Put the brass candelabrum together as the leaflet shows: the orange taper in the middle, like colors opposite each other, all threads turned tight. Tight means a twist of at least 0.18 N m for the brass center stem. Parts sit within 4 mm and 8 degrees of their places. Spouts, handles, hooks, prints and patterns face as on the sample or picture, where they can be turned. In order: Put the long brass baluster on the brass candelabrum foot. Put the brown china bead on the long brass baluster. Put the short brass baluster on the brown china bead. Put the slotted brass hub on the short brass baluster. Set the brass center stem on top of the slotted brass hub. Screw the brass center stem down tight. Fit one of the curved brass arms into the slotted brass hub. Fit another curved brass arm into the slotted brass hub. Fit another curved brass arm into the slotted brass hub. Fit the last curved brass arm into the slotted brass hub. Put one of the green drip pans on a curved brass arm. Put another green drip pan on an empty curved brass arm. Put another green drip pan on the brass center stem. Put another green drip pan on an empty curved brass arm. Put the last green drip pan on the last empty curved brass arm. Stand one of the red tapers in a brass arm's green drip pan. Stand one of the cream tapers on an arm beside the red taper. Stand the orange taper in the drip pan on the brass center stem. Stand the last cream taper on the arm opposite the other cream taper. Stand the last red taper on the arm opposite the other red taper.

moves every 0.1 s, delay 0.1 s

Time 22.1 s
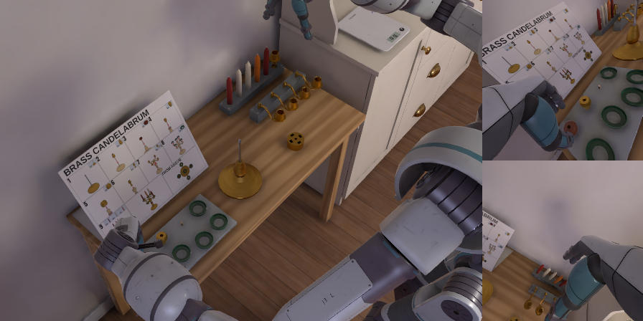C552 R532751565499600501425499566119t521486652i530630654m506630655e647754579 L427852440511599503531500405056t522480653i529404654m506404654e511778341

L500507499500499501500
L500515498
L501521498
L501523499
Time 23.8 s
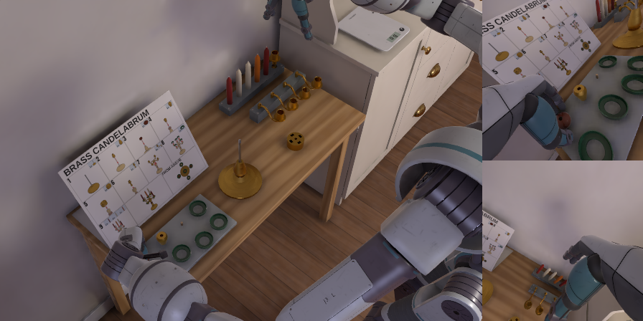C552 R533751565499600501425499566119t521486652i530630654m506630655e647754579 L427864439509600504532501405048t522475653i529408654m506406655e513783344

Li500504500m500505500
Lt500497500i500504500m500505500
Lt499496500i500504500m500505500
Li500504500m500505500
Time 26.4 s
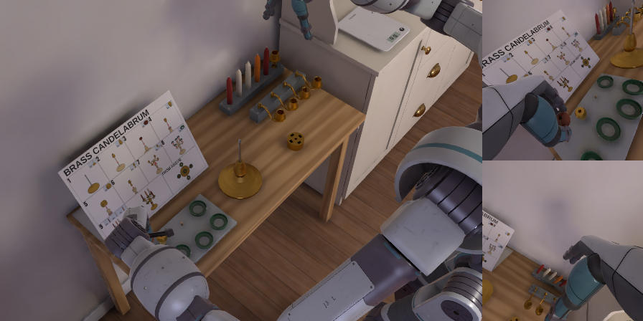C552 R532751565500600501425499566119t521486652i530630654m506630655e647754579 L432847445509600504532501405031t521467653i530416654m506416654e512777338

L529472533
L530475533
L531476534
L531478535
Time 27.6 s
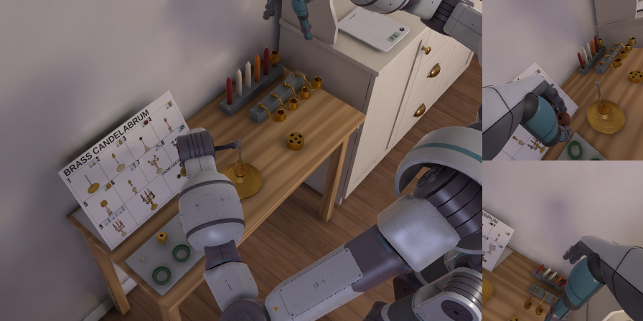C552 R532751565500600501425499566119t521486652i530630654m506630655e647754579 L474818491510599503532500405031t521467653i530416654m506416654e507783356

L532485536
L529487533
L524491527
L514498516
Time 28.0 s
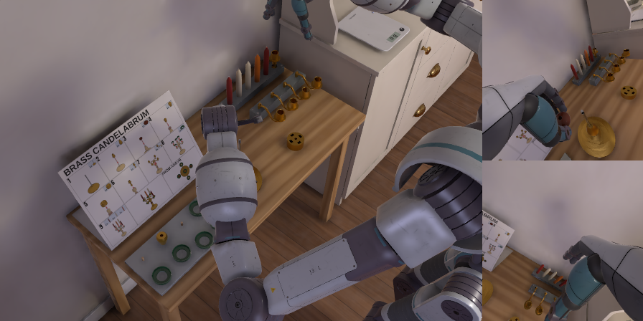C552 R532751565500600501425499566119t521486652i530630654m506630655e647754579 L489811508509600503532500405031t521467653i530416654m506416654e507787371

L506504506
L501504501
L500502500
L500500500
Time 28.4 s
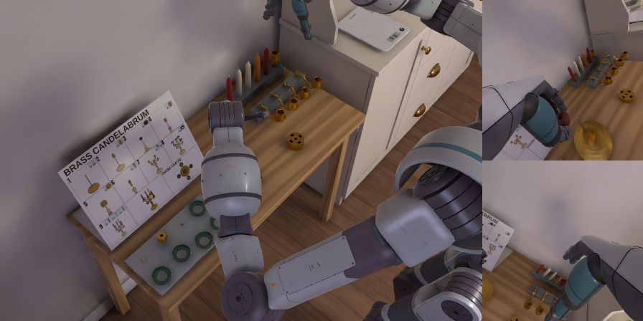C552 R532751565500600501425499566119t521486652i530630654m506630655e647754579 L491812511510599503532500405031t521467653i530416654m506416654e508789375

hold
L501500500
L507501502
L512502505501500501500
L514502506
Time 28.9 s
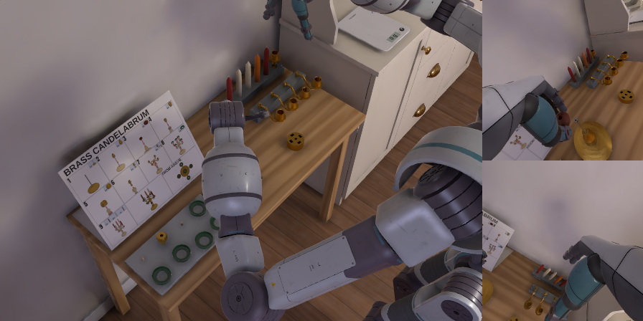C552 R532751565499600501425499566119t521486652i530630654m506630655e647754579 L493812511510599503532500405031t521467653i530416654m506416654e508789375

L512502505
L508504503
L505506501500500501500
L502504501
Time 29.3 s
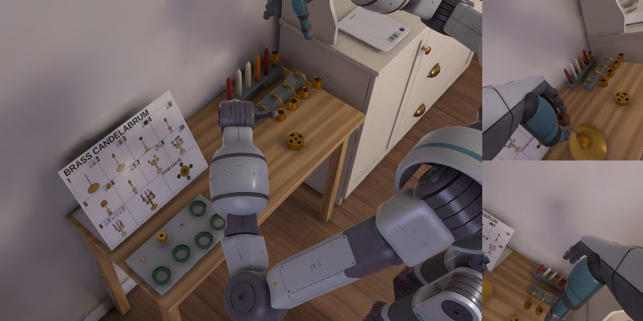C552 R533751565499600501425499566119t521486652i530630654m506630655e647754579 L498813513509600504532501405031t521467653i530416654m506416654e510791376

hold
hold
hold
hold
L500502499
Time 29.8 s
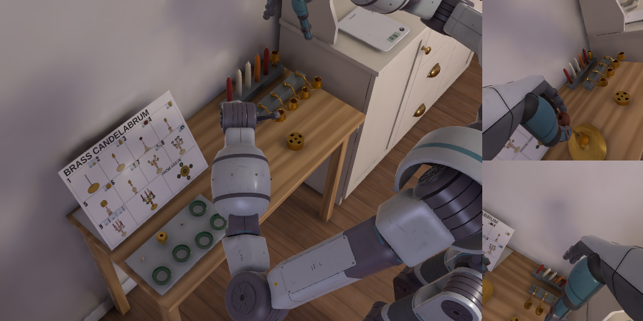C552 R532751565499600501425499566119t521486652i530630654m506630655e647754579 L498814514508600504532502405031t521467653i530416654m506416654e510792376

L500504499
L500505500
L500505500
L500505500500500499500
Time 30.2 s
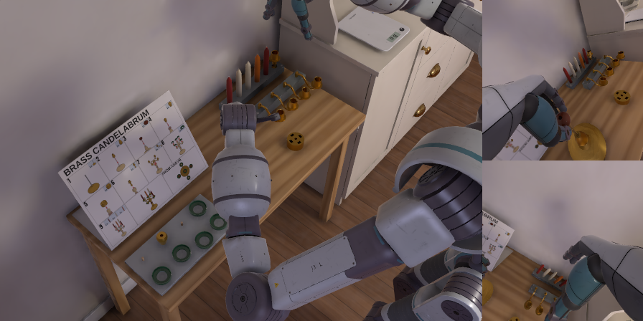C552 R532751565500600501425499566119t521486652i530630654m506630655e647754579 L498816513508600504532502405031t521467653i530416654m506416654e510792376

L500505499
hold
L500501500
hold
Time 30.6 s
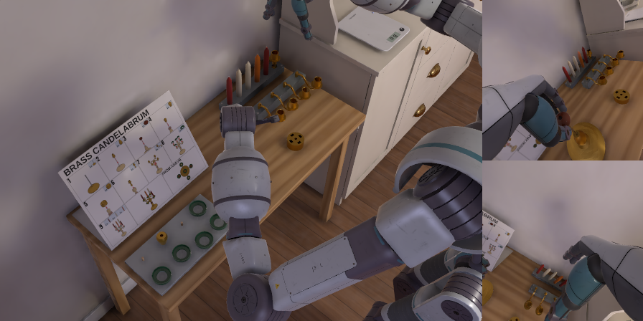C552 R532751565499600501425499566119t521486652i530630654m506630655e647754579 L498817513509600504532501405031t521467653i530416654m506416654e511793376

hold
L500508500
L500518500
L500527500
L499531500
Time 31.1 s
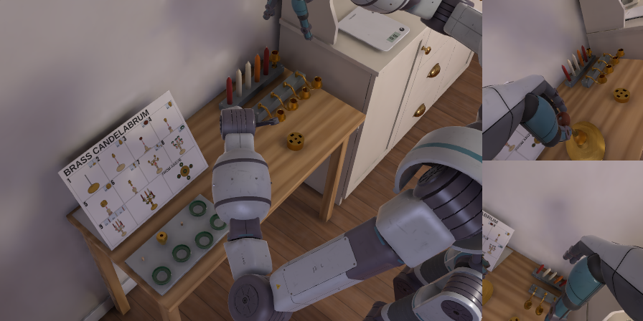C552 R532751565500600501425499566119t521486652i530630654m506630655e647754579 L498821513509600504532501405031t521467653i530416654m506416654e512794375

L500533500
L500532500
L500526500
L500520500
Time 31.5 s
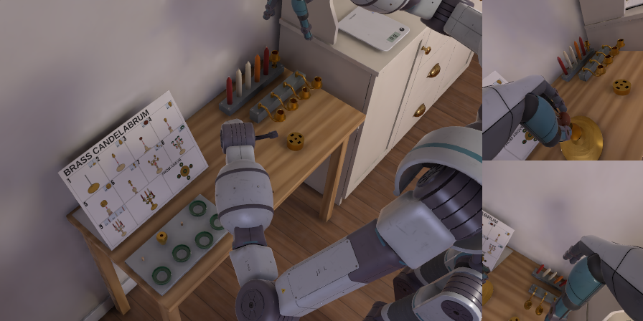C552 R532751565499600501425499566119t521486652i530630654m506630655e647754579 L498835513509600504532501405031t522467653i530416654m506416654e516798374

L500513500
L500508500
L500504500t500490498m501504498
hold
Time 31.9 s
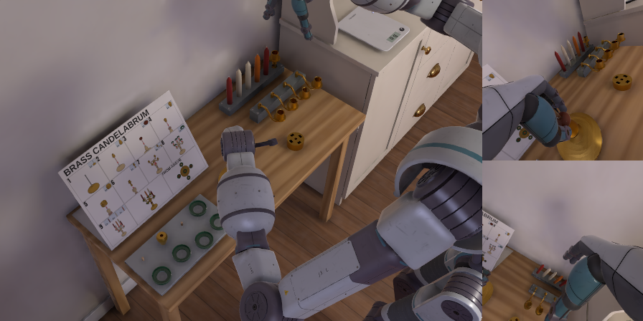C552 R532751565499600501425499566119t521486652i530630654m506630655e647754579 L498841513509600504532501405031t522468653i530416654m506416654e518799373

hold
hold
L500500500
hold
hold
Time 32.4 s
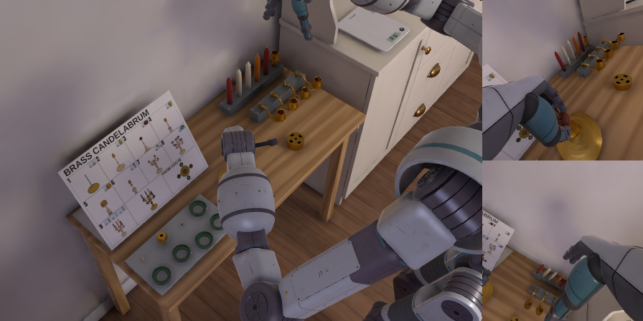C552 R532751565500600501425499566119t521486652i530630654m506630655e647754579 L498841513509600504532501405031t521468653i530417654m506416653e518800374

hold
Lt500491499i500506499m500503500
Lt500496500i500503500m500501500
Lt500500499i500499500m500500499
Lt500501500m500500499
Lm500499500
Lt500501500i500499500m500499500
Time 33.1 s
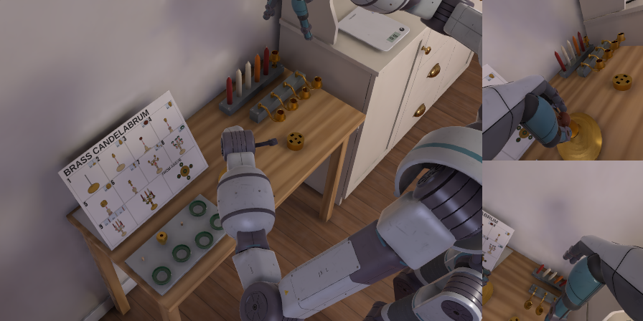C552 R532751565500600501425499566119t521486652i530630654m506630655e647754579 L498841513509600504532501405034t521469653i530415654m506415653e518800374

Lt500502500i500497500m500497500
Lt500507500i500493500m500494500
Lt500507500i500493500m500493501
hold
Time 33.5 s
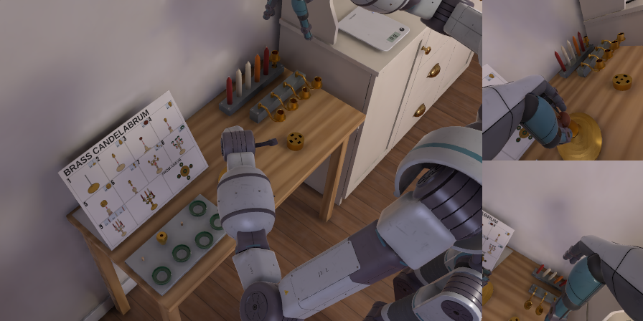C552 R532751565499600501425499566119t521486652i530630654m506630655e647754579 L498842513509600504532501405039t521472653i530412654m506412653e518800374

hold
hold
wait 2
L499491499
L498480499
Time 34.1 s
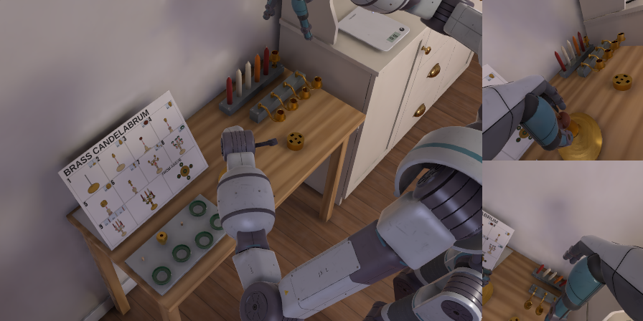C552 R532751565499600501425499566119t521486652i530630654m506630655e647754579 L498841513509600504532501405049t521477653i530407654m506407654e518800374

L497466498
L496460497
L492466494
L488477489
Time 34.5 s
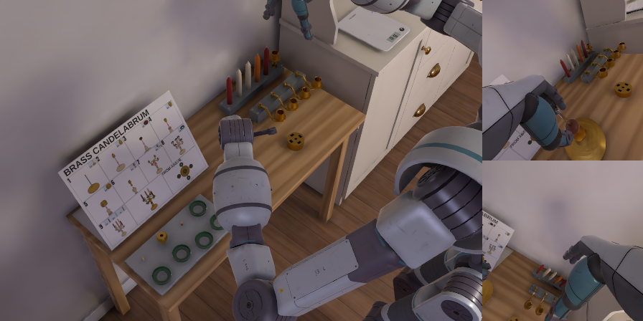C552 R532751565499600501425499566119t521486652i530630654m506630655e647754579 L497828512508600505532502405049t521477653i530407654m506407654e514796373

L479489478499499501500
L469498468499498501500
L464504462499498501500
L464507461500498501500
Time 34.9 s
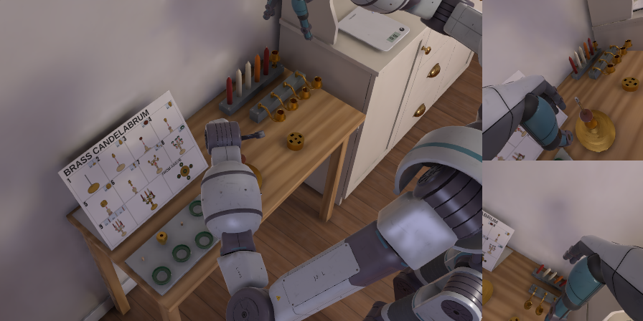C552 R532751565499600501425499566119t521486652i530630654m506630655e647754579 L488822504507600504533501406049t521477653i530407654m506407654e511790366

L465510462499497502500
L465513463499497502500
L465514464499497502500
L465515463499497502500
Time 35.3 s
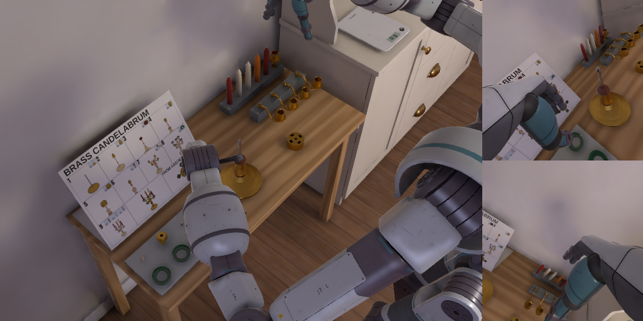C552 R532751565499600501425499566119t521486652i530630654m506630655e647754579 L470827485504600503537501407049t521477653i530407654m506407654e510784352

L465516463499497502500
L466517464499498502500
L466519464499498502500
L467522466499497501500
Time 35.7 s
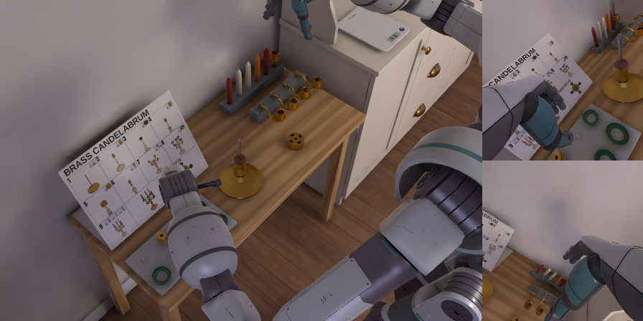C552 R532751565499600501425499566119t521486652i530630654m506630655e648754579 L454834469502600502541501409049t521477653i530407654m506407654e511779341

L470524468499497501500
L474525472499498502500
L483523482
L493520493
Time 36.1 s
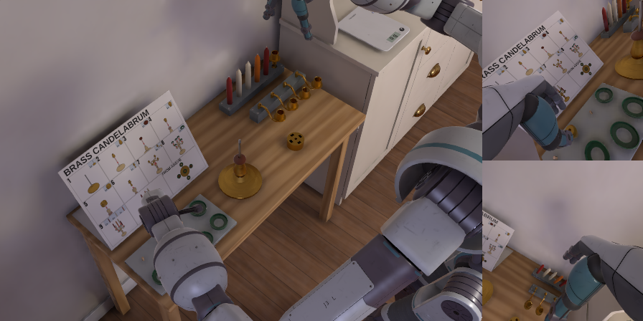C552 R532751565499600501425499566119t521486652i530630654m506630655e647754579 L442845455500600501544500410049t521477653i530407654m506407654e513777336

L499511499
L500503500
hold
hold
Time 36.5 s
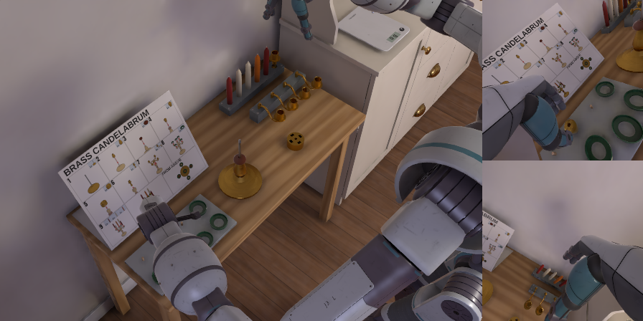C552 R532751565499600501425499566119t521486652i530630654m506630655e647754579 L441849455500600500544501410049t521477653i530407654m506407654e513778337

L500507500
L500515500
L501522500499500499500
L500524500
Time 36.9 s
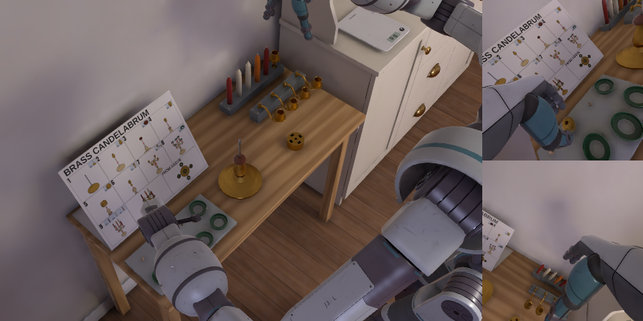C552 R532751565499600501425499566119t521486652i530630654m506630655e647754579 L441852454500600500544500410049t521477653i530407654m506407654e514780338

L500520500
L500513500
L500506500
hold
